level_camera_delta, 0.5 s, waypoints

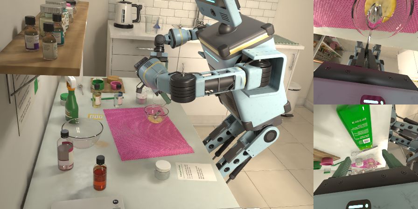R 72 615 1794, 2 76 -64, 100 -1 3, 92. L 117 593 1309, 63 78 6, -9 0 100, 9. Base. Camera 714, 5 43 90, 99 -10 0

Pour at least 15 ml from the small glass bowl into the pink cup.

R500500500500500500500 L519499525500500500492 B500500500
